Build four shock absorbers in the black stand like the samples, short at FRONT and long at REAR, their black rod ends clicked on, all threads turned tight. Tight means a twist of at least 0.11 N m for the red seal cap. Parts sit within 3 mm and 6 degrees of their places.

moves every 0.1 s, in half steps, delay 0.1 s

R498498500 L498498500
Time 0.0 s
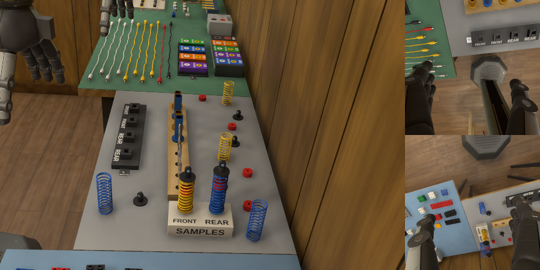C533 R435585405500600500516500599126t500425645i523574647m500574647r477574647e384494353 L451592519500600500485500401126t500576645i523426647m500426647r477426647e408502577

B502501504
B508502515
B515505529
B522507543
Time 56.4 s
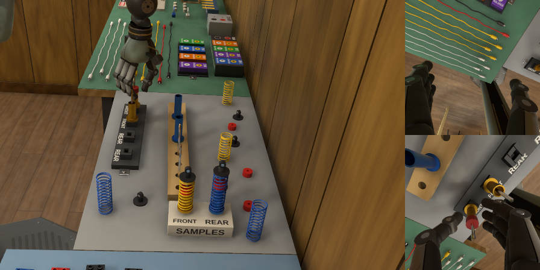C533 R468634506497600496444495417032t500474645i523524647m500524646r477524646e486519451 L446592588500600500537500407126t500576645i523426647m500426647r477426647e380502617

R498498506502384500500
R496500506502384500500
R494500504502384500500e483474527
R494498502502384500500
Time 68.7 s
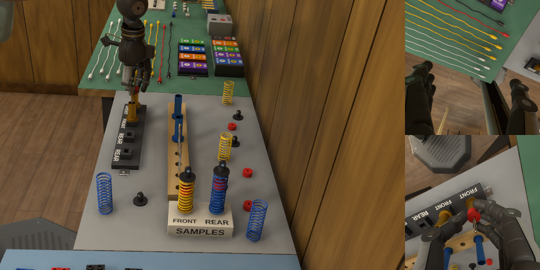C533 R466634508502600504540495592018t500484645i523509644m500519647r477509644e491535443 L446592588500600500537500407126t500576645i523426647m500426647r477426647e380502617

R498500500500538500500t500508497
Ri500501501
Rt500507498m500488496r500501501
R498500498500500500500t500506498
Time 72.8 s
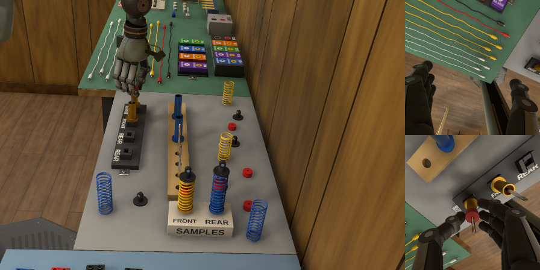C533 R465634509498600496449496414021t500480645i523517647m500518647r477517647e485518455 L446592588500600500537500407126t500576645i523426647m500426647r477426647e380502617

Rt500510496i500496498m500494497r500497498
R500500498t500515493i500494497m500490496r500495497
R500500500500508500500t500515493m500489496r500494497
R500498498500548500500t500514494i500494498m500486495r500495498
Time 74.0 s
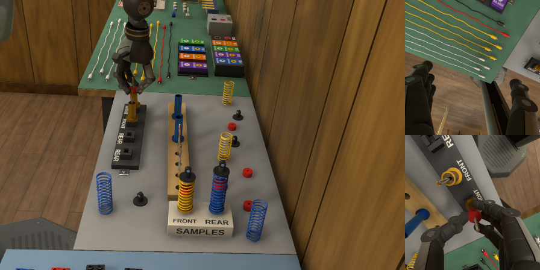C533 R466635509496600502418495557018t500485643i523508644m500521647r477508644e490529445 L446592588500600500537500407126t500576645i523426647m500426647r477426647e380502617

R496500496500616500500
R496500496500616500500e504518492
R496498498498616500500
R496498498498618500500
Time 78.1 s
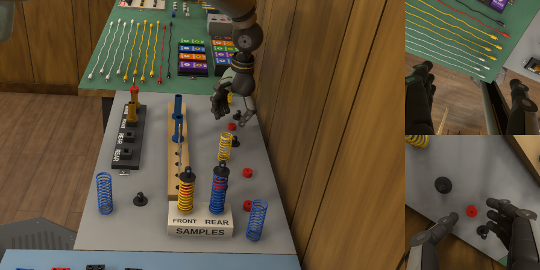C533 R534646497497600503423496564048t500467645i523532647m500533647r477532646e491540444 L446592588500600500537500407126t500576645i523426647m500426647r477426647e380503617

hold
R498500498t500502500i500498500m500498500r500499500
R498508498t500505500i500495500m500495500r500495500
R498516498
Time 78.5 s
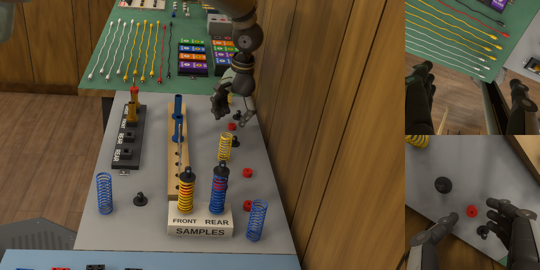C533 R534646497497600503423496564046t500468645i523530647m500531647r477531646e491540445 L446592588500600500537500407126t500576645i523426647m500426647r477426647e380502617

R496522498t500505500i500495500m500495500
R498524498t500505500i500495500m500495500r500496500
R498518498t500505500i500495500m500495500r500496500
R498512498t500505500i500495500m500495500r500496500
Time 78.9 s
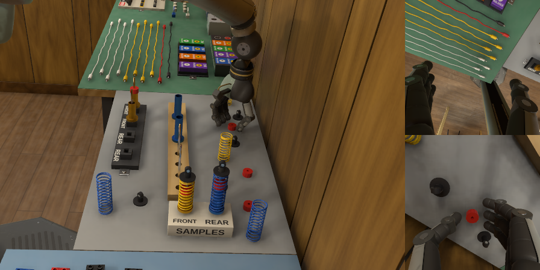C533 R534651497497600503423496564034t500473645i523524647m500525647r477525646e491543446 L446592588500600500537500407126t500576645i523426647m500426647r477426647e380502617

R498506498t500505500i500495500m500495500r500496500
Rt500505500i500495500m500495500r500496500
R496504500i500495500m500495500r500496500
Rt500505500i500495500m500495500r500496500
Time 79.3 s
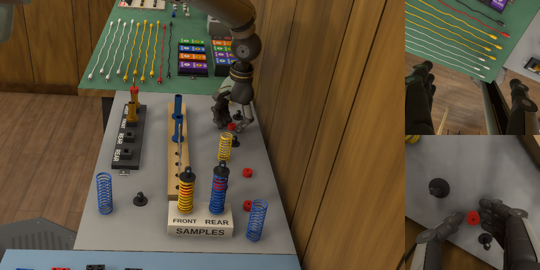C533 R534652497497600503423496564026t500477645i523519647m500520647r477521646e491544446 L446592588500600500537500407126t500576645i523426647m500426647r477426647e380502617

Ri500495500m500495500r500496500
Rt500505500i500495500m500495500r500496500
Rt500505500i500495500m500495500r500496500
Rt500505500i500495500m500495500r500496500
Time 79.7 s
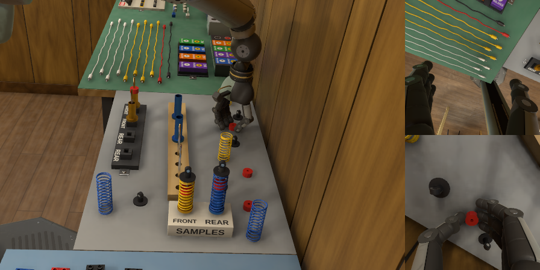C533 R534652497497600502423497564018t500480645i523514647m500515647r477517646e491544446 L446592588500600500537500407126t500576645i523426647m500426647r477426647e380502617

Rt500500499i500495500m500499500r500496500
R494502500t500499500i500495500r500496500
R494488498500496502500i500495500m500501499r500496500
R494470498500490502500i500495500r500496500
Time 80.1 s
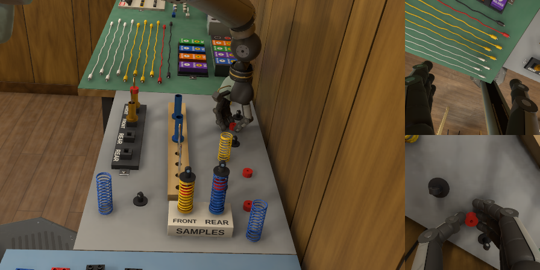C533 R534652497497600502423496564017t500479645i523508647m500514647r477512646e491544446 L446592588500600500537500407126t500576645i523426647m500426647r477426647e380502617

R488448497502474500500r500496500e499470488
R476434495502454500500r500495500e499462482
R457426490500432500500t500503499m500499500r500499500
R441428489500414500500t500508498i500497499m500497500r500498499
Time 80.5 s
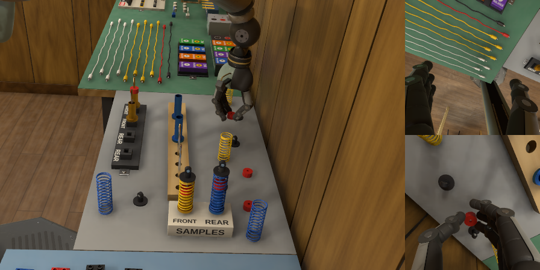C533 R531640497496600502409496542018t500479645i523504647m500514646r477509647e491537442 L446592588500600500537500407126t500576645i523426647m500426647r477426647e380502617

R433438485500406500500t500512496i500495498m500495499r500497498
R429448485500402502500t500512496i500495497m500495498r500495497e491454472
R429458485500402502500t500511496i500495498m500493498r500492497
R431464487500402500500t500509497r500491497
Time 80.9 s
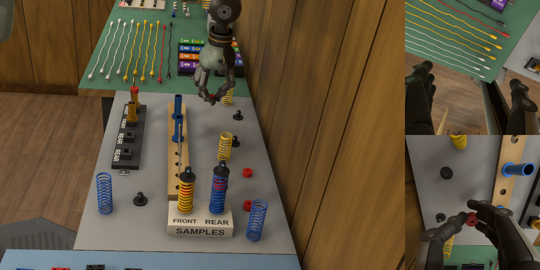C533 R516628494496600499404496473012t500483644i523500645m500513646r477510647e489524435 L446592588500600500537500407126t500576645i523426647m500426647r477426647e380502617

R429466487500402500500
R427470487500404502500
R427474485500404502500e491478482
R425476485500404500500e491482482
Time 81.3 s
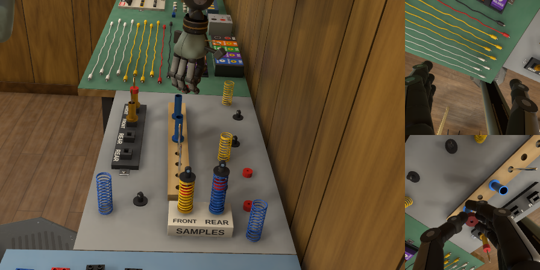C533 R501621492498600496447496415011t500483644i523498644m500512646r477510647e486514431 L446592588500600500537500407126t500576645i523426647m500426647r477426647e380502617

R421480484500404500500e487474489
R417482484500404502500e486468493
R415486484500414502500
R421490486500428500500
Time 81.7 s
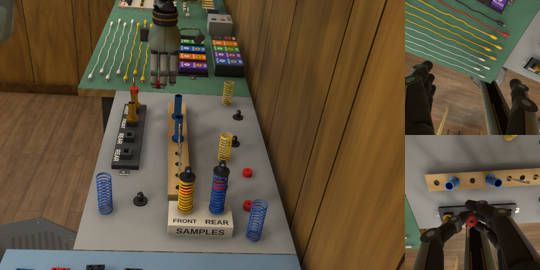C533 R482617488501600496523496403011t500483644i523498644m500512646r477510647e483507427 L446592588500600500537500407126t500576645i523426647m500426647r477426647e380502617

R433496485500444502500t500507498i500501501m500495498r500492497
R449504488500460502500t500505498i500502501m500496498r500493497
R468508493500474502500
R480510497500486500500
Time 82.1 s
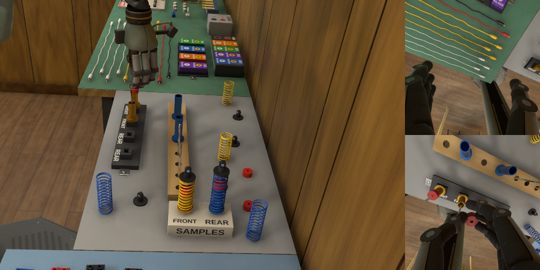C533 R471617486502600496552495415012t500483645i523499645m500512646r477509647e482506427 L446592588500600500537500407126t500576645i523426647m500426647r477426647e380502617

R490508496500494500500
hold
R498500498
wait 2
R498498498
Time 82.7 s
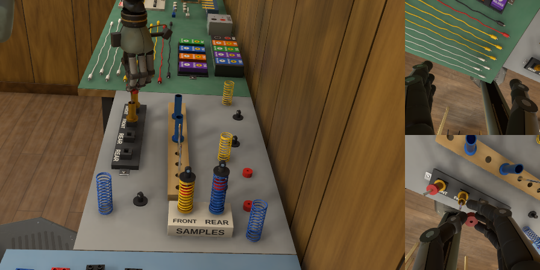C533 R469619486502600496556495417012t500482645i523499645m500512646r477509646e482507429 L446592588500600500537500407126t500576645i523426647m500426647r477426647e380502617

hold
R498504504500500502500
R497508512
R497510516498500504500
R497510518
R497510516498500502500
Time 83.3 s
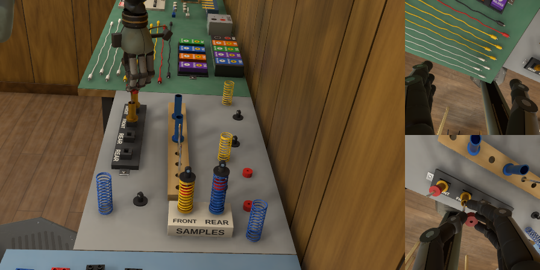C533 R469621489500600495556496417012t500482645i523499645m500512646r477509646e484508433 L446592588500600500537500407126t500576645i523426647m500426647r477426647e380502617

R497508512498500502500
R498508508498500502500
R498508504e501502516
R498510500
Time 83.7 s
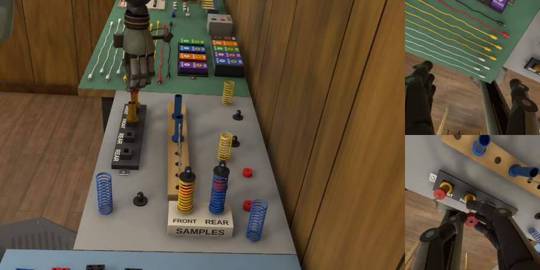C533 R469623492498600494556496417012t500482645i523499645m500512646r477509646e484510437 L446592588500600500537500407126t500576645i523426647m500426647r477426647e380502617

R500508500
R498508500
R498506498
R498504498
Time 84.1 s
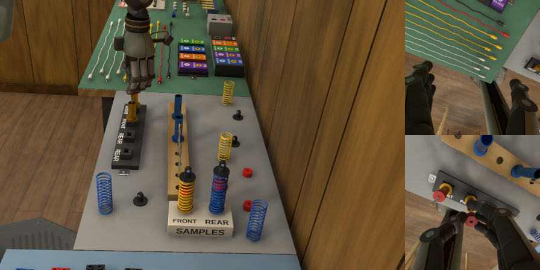C533 R469625492498600494556496417012t500482645i523499645m500512646r477509646e485511438 L446592588500600500537500407126t500576645i523426647m500426647r477426647e380502617

hold
hold
hold
R500508496
R500518496
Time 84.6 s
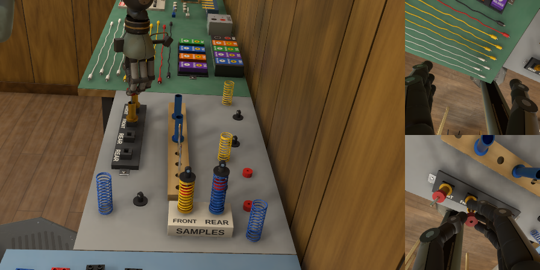C533 R469626492499600494556496417012t500482645i523499645m500512646r477509646e485511438 L446592588500600500537500407126t500576645i523426647m500426647r477426647e380502617

R498524498
R498524498
R498520498
R498518498500500500500
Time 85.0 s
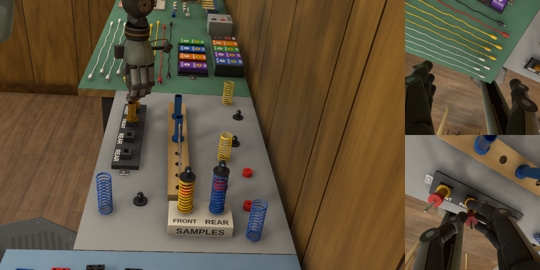C533 R469631492498600493556495417012t500482645i523499645m500512646r477509646e486515440 L446592588500600500537500407126t500576645i523426647m500426647r477426647e380502617

R498514498
R498508498
Rt500507498r500493497
R500504498t500508497i500499499r500492496
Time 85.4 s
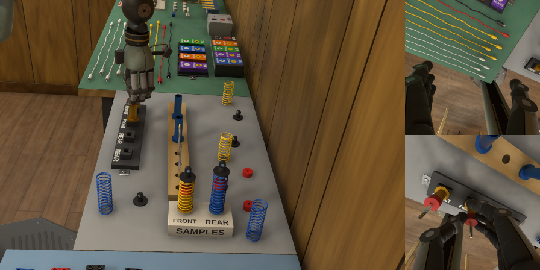C533 R469633492498600493556495417011t500483644i523499645m500511645r477509646e487516441 L446592588500600500537500407126t500576645i523426647m500426647r477426647e380502617

Rt500509497i500498499m500496499
hold
Rr500492497
hold
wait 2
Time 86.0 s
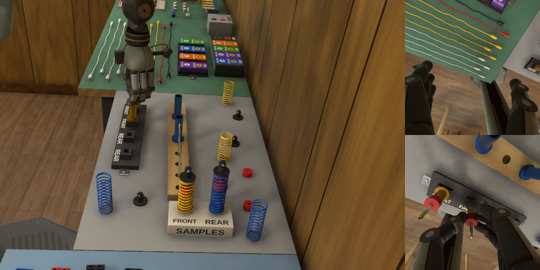C533 R469633492498600493556495417011t500483644i523498644m500511645r477509646e487516441 L446592588500600500537500407126t500576645i523426647m500426647r477426647e380502617

hold
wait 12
R500504494500518500500
R500504492500542500500
R499502488498572500500e505514482
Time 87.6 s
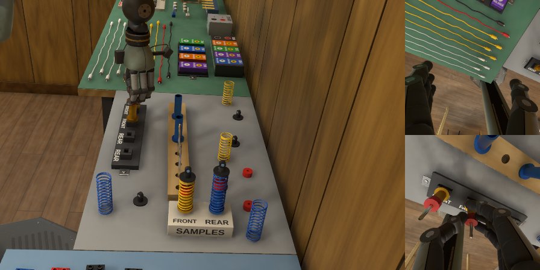C533 R469633492498600494548495412011t500483644i523498644m500511645r477509646e487518439 L446592588500600500537500407126t500576645i523426647m500426647r477426647e380502617

R501502486498596500500t500507498i500501500m500497499e507516470
R499500484500606500500t500508498m500497499r500491496e506520462
R495500484500610500500t500508497m500496499r500490496e506522458
R493500484500610500500e504524462
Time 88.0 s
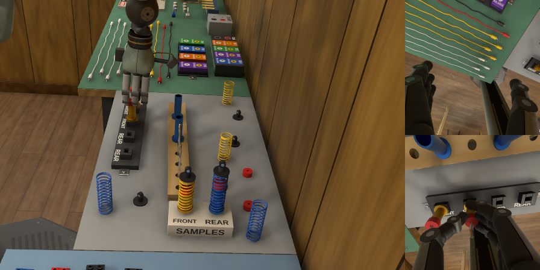C533 R469634490494600497479495402010t500483644i523498644m500511646r477509646e488521431 L446592588500600500537500407126t500576645i523426647m500426647r477426647e380502617

R491500486498608500500i500499500e504522464
R489500488498610500500e503520472
R488500491498608500500e503520474
R486500493500610500500e501520480
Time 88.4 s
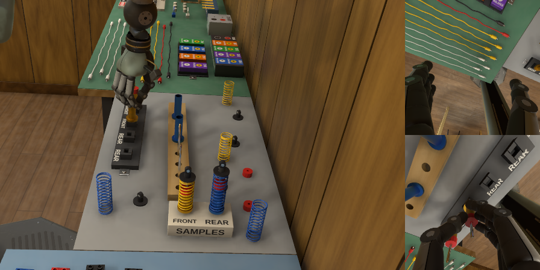C533 R467634487494600502414495449010t500483644i523498644m500511646r477509646e489525424 L446592588500600500537500407126t500576645i523426647m500426647r477426647e380502617

R486500497500610500500e501514486
R484500499500610502500
R484500503500610502500
R488500505498608500500
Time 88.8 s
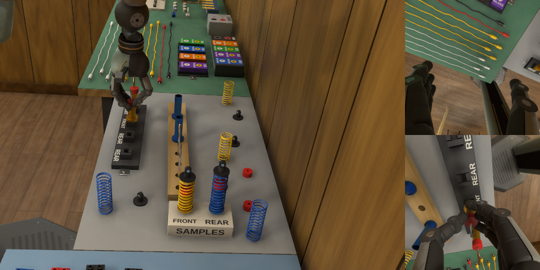C533 R464634487497600507404495528010t500483644i523497644m500511646r477509646e489529421 L446592588500600500537500407126t500576645i523426647m500426647r477426647e380502617

R488500507498608500500e505506522
R490500508500610500500e503502528
R490500508500612502500e501504532
R494500510500610502500
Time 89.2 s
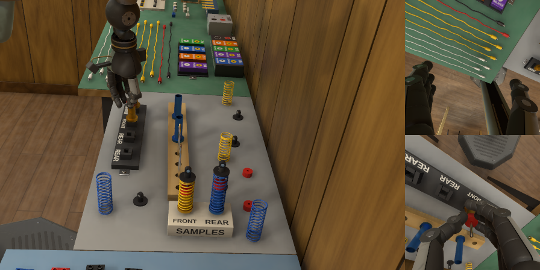C533 R463634489503600507455495589010t500483644i523497644m500511646r477509646e490530427 L446592588500600500537500407126t500576645i523426647m500426647r477426647e380502617

R496500510498610502500
R498500510498610500500
R502502510500606500500e501504532
R502502508500590500500
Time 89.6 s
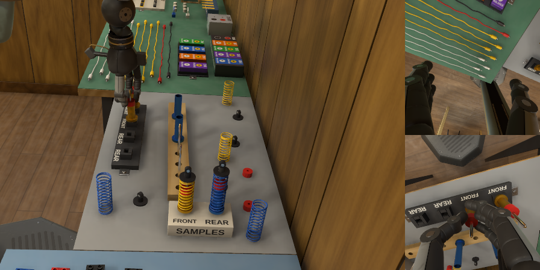C533 R463634492506600503524495597010t500483644i523497644m500511646r477509646e491531433 L446592588500600500537500407126t500576645i523426647m500426647r477426647e380502617

R502500504500568502500
R500500500500536502500
hold
R498500498500502500500
